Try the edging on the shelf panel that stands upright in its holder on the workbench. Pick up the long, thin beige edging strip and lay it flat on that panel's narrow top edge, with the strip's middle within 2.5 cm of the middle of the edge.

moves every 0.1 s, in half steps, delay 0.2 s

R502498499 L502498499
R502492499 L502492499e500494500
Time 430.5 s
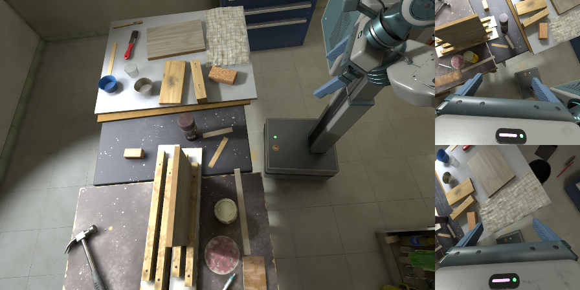C567 R520650528457590494534522591110e617589583 L554609345462592512540505592110e641584282

R502478499e500482500 L502480499e500482500
R503460501e501466502 L503462501e504462502
R503446501e502448499 L503446501e507444507
R503436501e504436495 L504436500e513434513
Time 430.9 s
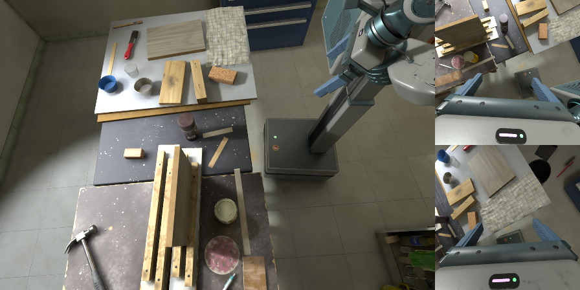C567 R520647528457590494534523591110e617586583 L554606345462592512540505592110e641580282

R503440501e502438496 L504438500e508440509
R502444499e502446499 L504444500e504446502
R502456499e496460505 L502456499e488462489
R501472497e495478508 L500474500e484480482
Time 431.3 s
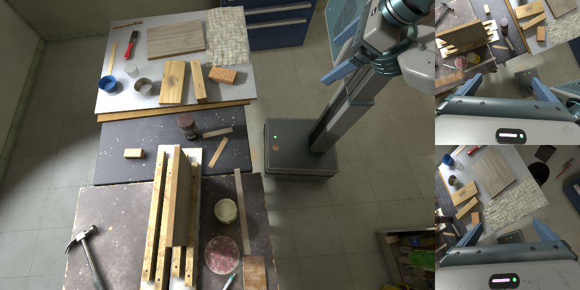C567 R520636528457590494534522591110e618575583 L554595345461592512540505592110e643569284

hold
hold
L502496499
L504496500
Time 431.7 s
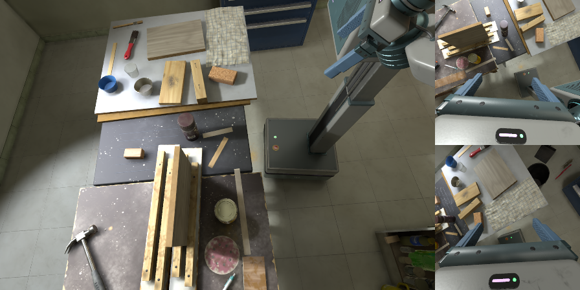C567 R520633528457590494534523591110e617572584 L554592345462592512540505592110e641567281

R506496501
L504498500500500500460
L494502506502500499460
L483506518505500497460
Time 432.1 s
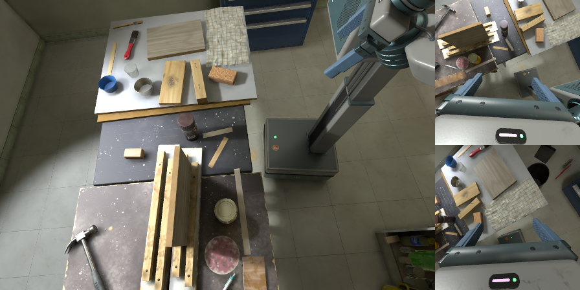C567 R520633528457590494534523591110e617573584 L554592345462592512540505592110e641566282

L463516538513498494460
L444528562521498492460
R501498502 L431538577527498490466
L422546586530498491500
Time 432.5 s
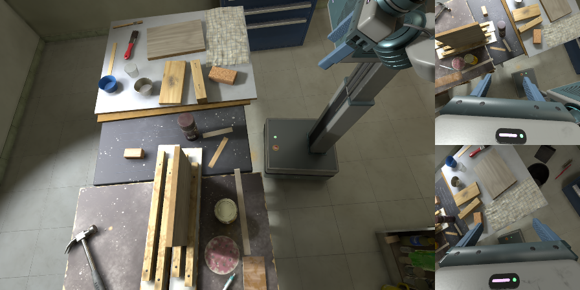C567 R521633528457590494534522591110e617573584 L548595350465592518539497592066e640555288

L415554583532496491500
L412560578533494496500
L410566567534492497500
L411572557532490501500
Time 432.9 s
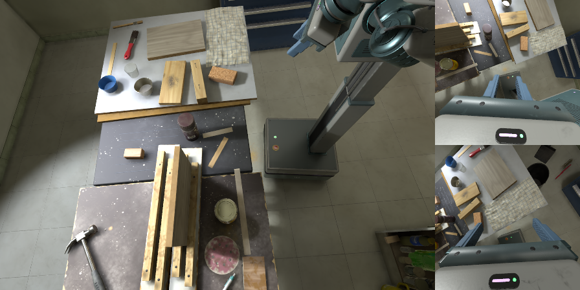C567 R520633529457590494534523591110e617572584 L533604365469589534537478590036e625534300

L412578544531488504500
L416584535530486507500
L422592526530486509500
L425598517529484512500
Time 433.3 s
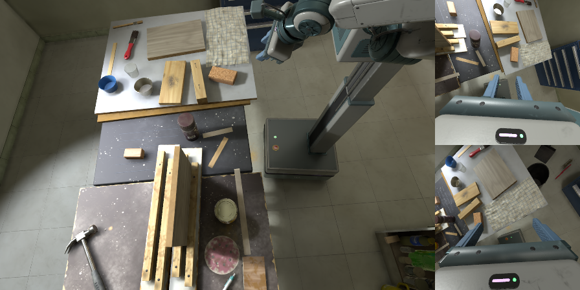C567 R520633529457590494534523591110e617573584 L517618375466581548531462587036e601528304

L433604503526482514500
L440608491525478517500
L453606478525476517500
L465604463522472517500
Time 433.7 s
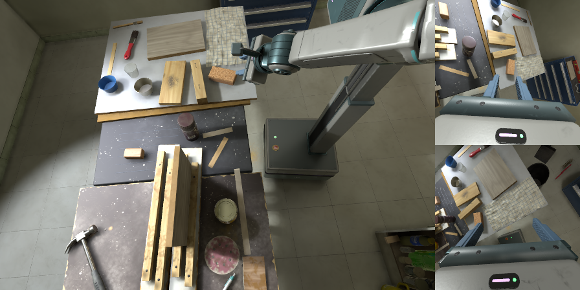C567 R520633528457590494534523591110e617573584 L504637376455569556526450583036e577539297

L477602446520466516500
L487600432515460516500
L499596420511454514500
L508590412508452512500
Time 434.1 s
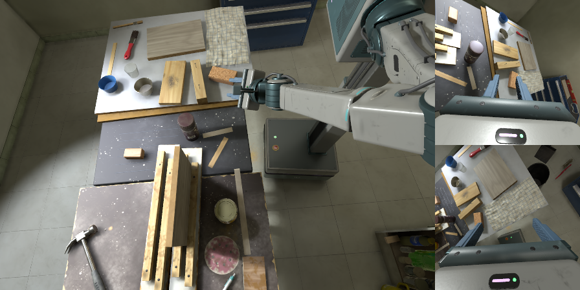C567 R520633528457590494534523591110e617573584 L498656368438556554516441579036e570567280

L517584408503450508500
L523578407500448504500e611678451
L527572409498448501500e612664471
L531568411497448499500e608646488
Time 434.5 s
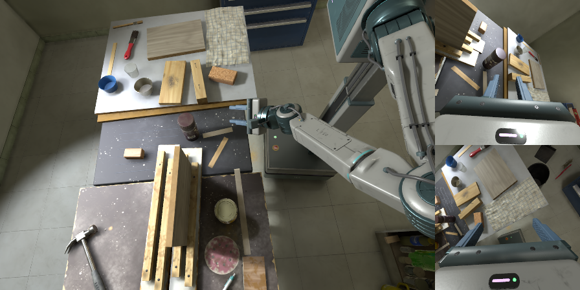C567 R520633528457590494534523591110e617573584 L500672352421550534495439579036e585600267

L531566414495450496500e618656506
L530564421494452494500e624672527
L529566427495452492500e625688551
L526566433494452490500e609692575
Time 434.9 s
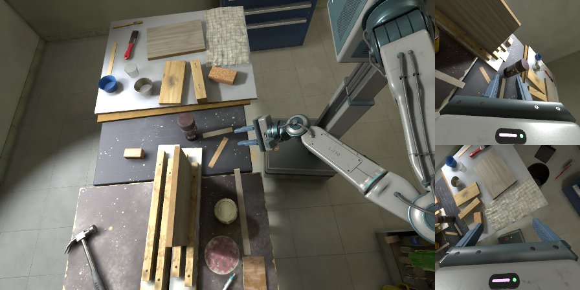C567 R520633528457590494534522591110e617573584 L504684337415552507470441575036e607628267

L522568441494452487500
L514570451495452484500
L506570458495452482500
L498570468496454479500
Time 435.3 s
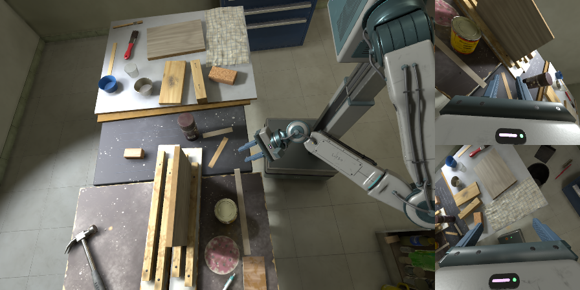C567 R521633528457590494534522591110e617572583 L508697325421558480445447564036e624662283

L493568474495454477500
L492564479496456474500
L491560487496456474500
L492556491494458473500
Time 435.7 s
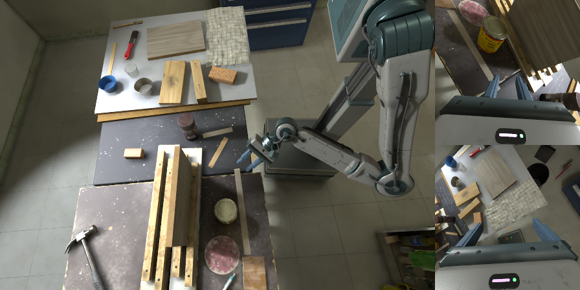C567 R520633528457590494534522591110e617572583 L507710320439567458422458546036e623690309

L492552495494458473500
L494546499496458472500
L495540503494460473500
L496536505494462473500
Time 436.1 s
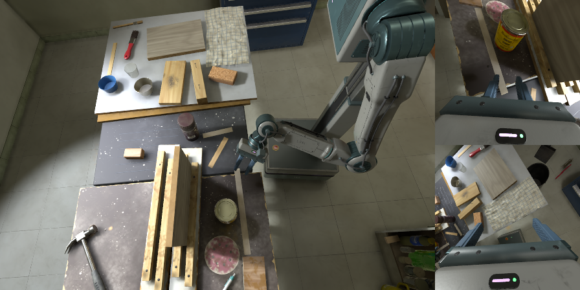C567 R520633528457590494534523591110e617572584 L505720319464574443407474524036e610704331

L495530508493464474500
L496526509493468478500
L496524509493474481500
L497520507494478483500
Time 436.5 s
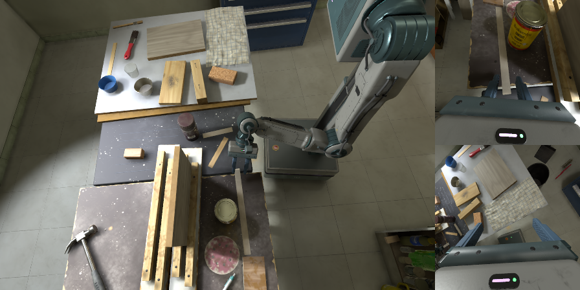C567 R520633528457590494534523591110e617573584 L504726321490575435401490503036e596708346

L498516504496482486500
L498510501497488492500
L500506500498494494500
L500502500499498498500
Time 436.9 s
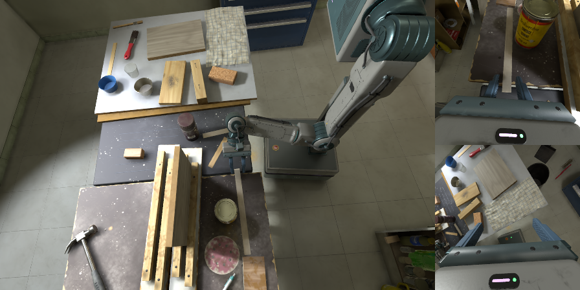C567 R520633529457590494534523591110e617573584 L503729322505573432400499491036e589708352

L502500499
hold
hold
hold
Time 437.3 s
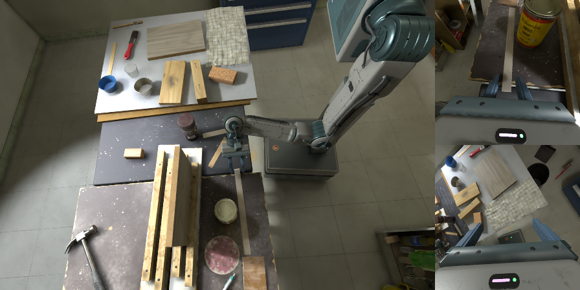C567 R520633528457590494534523591110e617573584 L503730322507573432400500490036e588708352

hold
hold
L504498495
hold
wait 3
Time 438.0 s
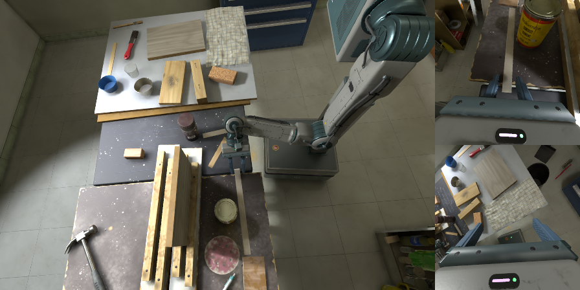C567 R520633528457590494534523591110e617573584 L503730322506573432400500491036e588708352

L502502499
L502508499
L502512499
L501512497
L501512497
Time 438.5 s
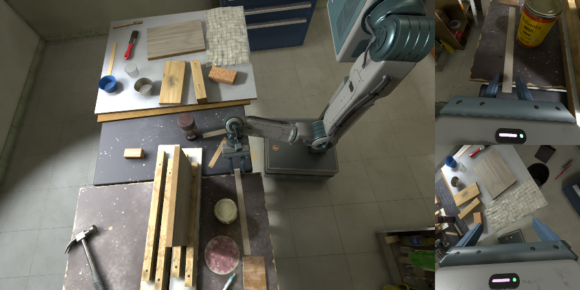C567 R520633528457590494534523591110e617573584 L503731322506573432400500491036e588708352

L502512499
L502512499
L502512499
L502512499
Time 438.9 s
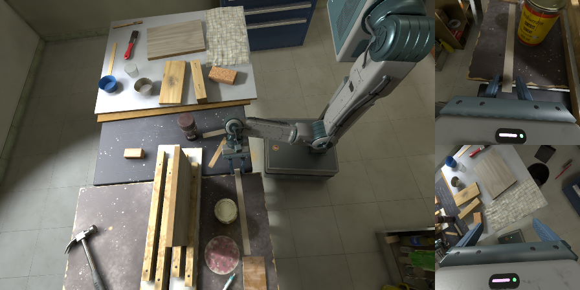C567 R520633528457590494534523591110e617573584 L503733322507573432400500490036e589709352

L502512499
L502512499
L501512497
L501512497
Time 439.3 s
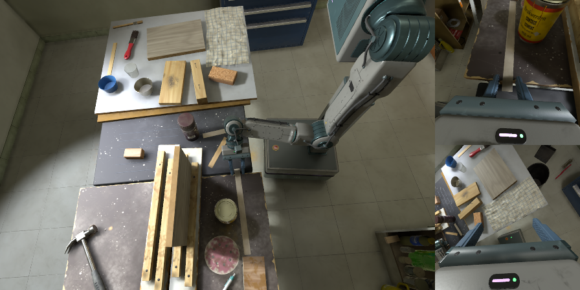C567 R520633528457590494534523591110e617573584 L503736322506573432400500491036e589709353

L502512499
L502498499
hold
hold
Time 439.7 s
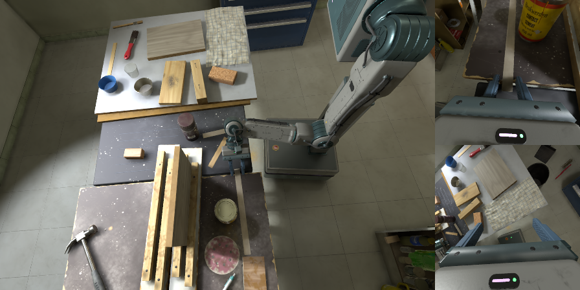C567 R521633529457590494534523591110e617573584 L503737322506573431400500491035e589709353

hold
hold
hold
L502498499500500500497
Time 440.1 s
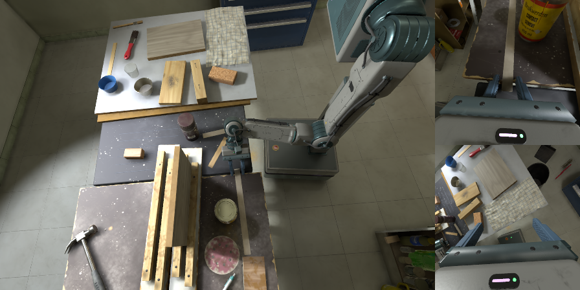C567 R520633528457590494534523591110e617573584 L503737322506573432400500491036e589709353

hold
L502498499500500500497
hold
L502498499500500500497
hold
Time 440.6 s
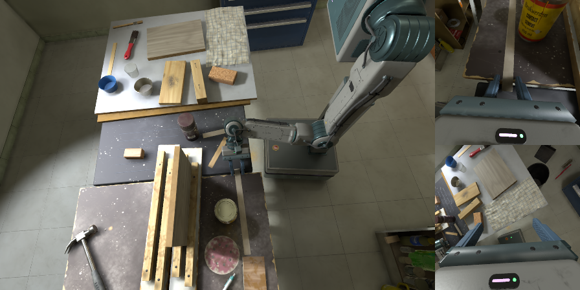C567 R520633528457590494534523591110e617573584 L503737322507573432400500491033e589709353

L502500499500500500497
L502500499500500500497
hold
L501500497501500502497
hold
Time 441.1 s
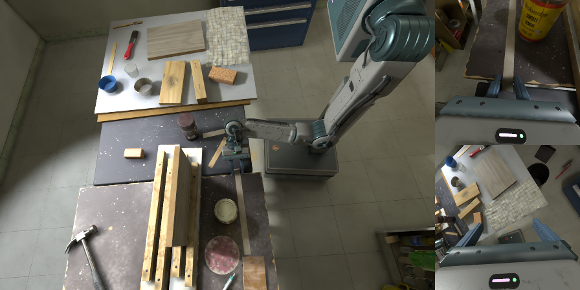C567 R520633528457590494534523591110e617573584 L503737322507572431400500491030e589709353

L501498497503500501497
hold
L502498499500500500497
hold
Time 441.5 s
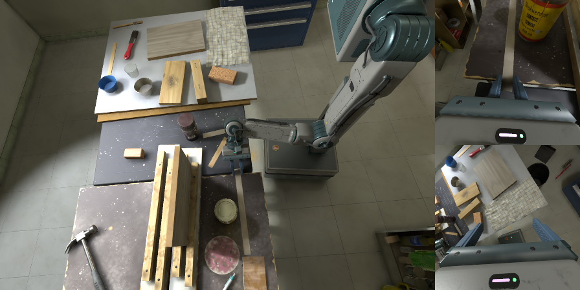C567 R520633529457590494534523591110e617573584 L503737322506573432400500491024e589709352

L502498499500500500497
L502498499500500500497
L502498499500500500497
L502500499500500500497
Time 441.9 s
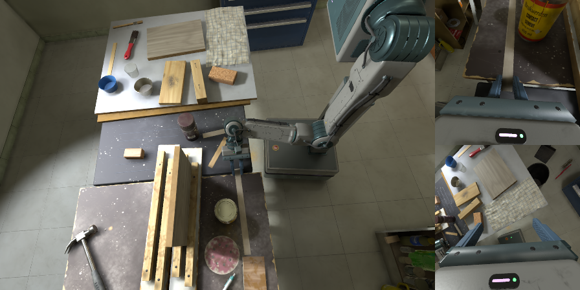C567 R520633528457590494534523591110e617573584 L503737322507573432400500491024e589709353

L502500499500500500497
L502500499500500500497
L502500499500500500497
L502500499501500502497
L503492498501500502497
L505482497
L508458497496498500497
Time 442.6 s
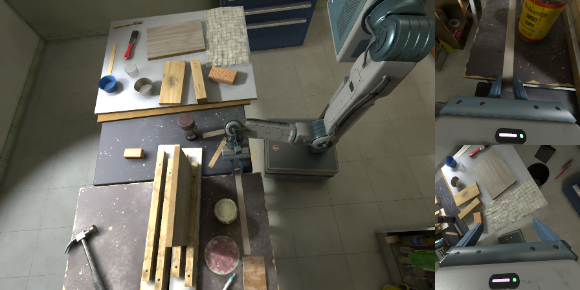C567 R520633528457590494534523591110e617573584 L503737322506573432400500491024e589709353

L511436498487498499500
L509418499477500498500
L507410500467500497500
L503404501460500497500
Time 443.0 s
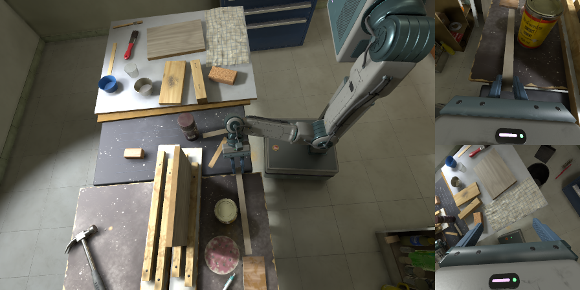C567 R520633528457590494534523591110e617573584 L504727322507569427400500490024e589709354

L499400503456500495500
L489390502462500496500
L478378502470500498500
L464374504483500499500
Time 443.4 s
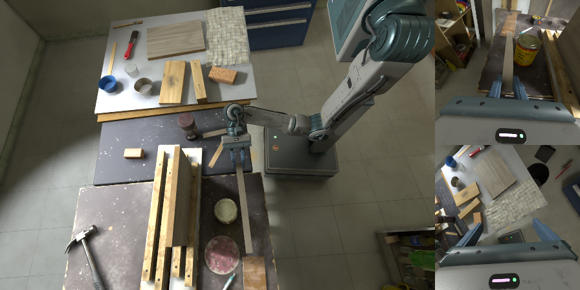C567 R520633529457590494534523591110e617573584 L504710322508549413400500491024e586709364

L454378503
L441384504497502499500
L431390506498504501500
L419400507498506501500
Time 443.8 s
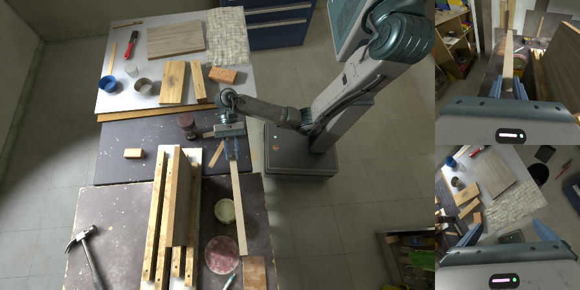C567 R520633528457590494534523591110e617573584 L496688323508542410400500491024e572706367

L410410508498508501500
L404426509500508500500
L400440511500510500500
L402458510500510500500
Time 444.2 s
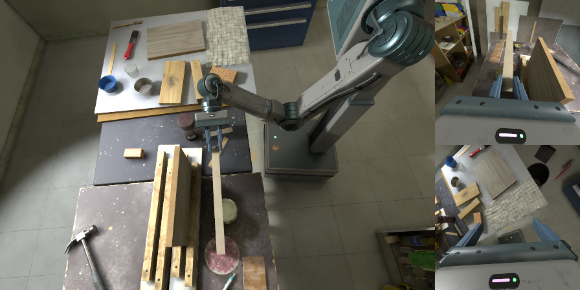C567 R520633529457590494534523591110e617573584 L480671325505542409400500495024e553697370

L408476509
L422490507501506502500
L437500505
L454506503
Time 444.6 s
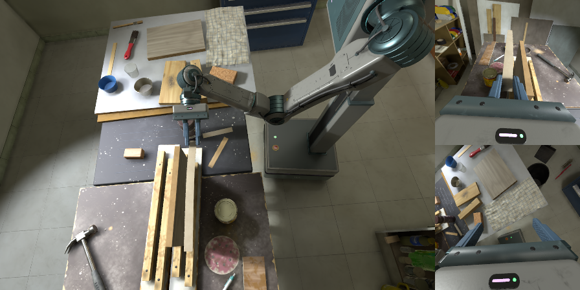C567 R520633528457590494534523591110e617573584 L463666327501541409400500499024e541689372

L469506501500502500500
L486504500
hold
hold
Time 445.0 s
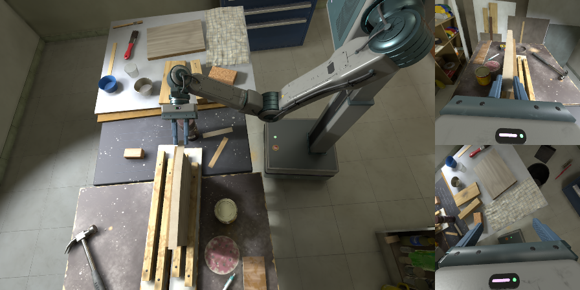C567 R520633528457590494534523591110e617573584 L456667328500542409400500500024e537685373

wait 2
L501498497
L499500498
L494504499501500502500
L493506500
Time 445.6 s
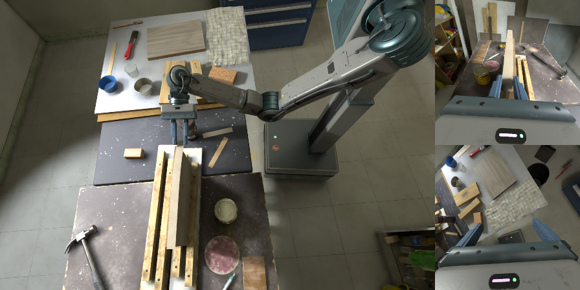C567 R520633528457590494534523591110e617573584 L456667328500542409400500500024e536685373

L492506498504500502500
L492504498
L489504498504500502500
L490506499507500503500
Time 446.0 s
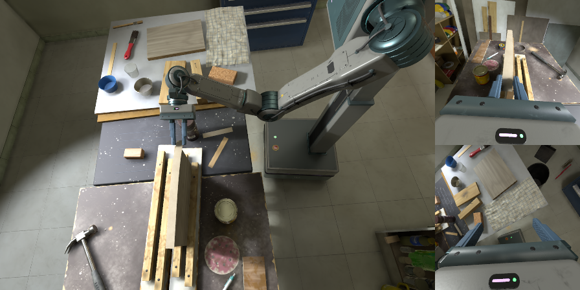C567 R520633528457590494534523591110e617573584 L454669328499543410400499500024e536685373

L490508499512502504500
L493510497520502506500
L498510497529502505500
L501512494535500503500
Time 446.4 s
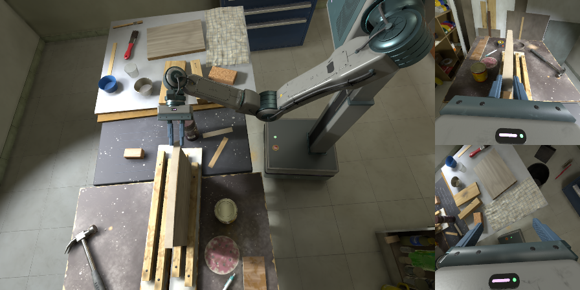C567 R520633528457590494534523591110e617573584 L452670329498547412400497501024e534683371

L503512493537502502500
L503514493532502501500
L502512496
L503512498
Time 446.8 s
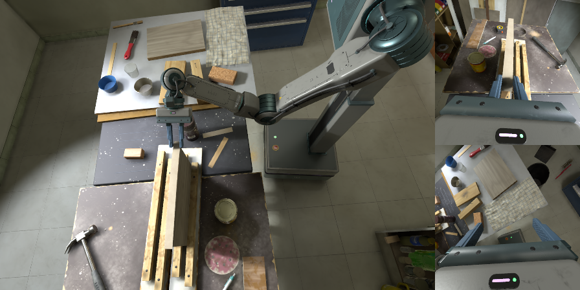C567 R520633528457590494534523591110e617573584 L451673328496564424400495501024e532682365

L502512499
L502512499
L502498499
hold
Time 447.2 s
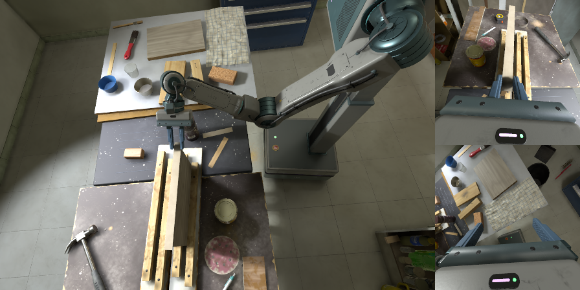C567 R520633528457590494534523591110e617573584 L452674328496568427400494501024e533682364

hold
L501498497500500500497
L503496498500500500497
L505498497500500500497
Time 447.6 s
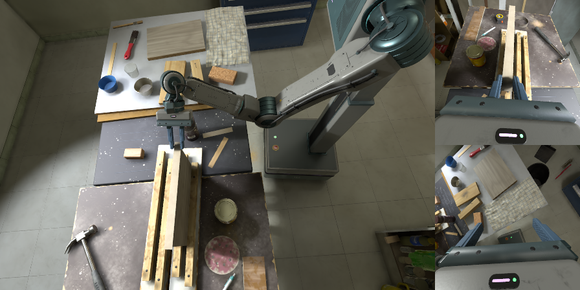C567 R520633528457590494534523591110e617573584 L451675328496568427400495501024e532682364

L503498498500500500516
L502498496
hold
hold
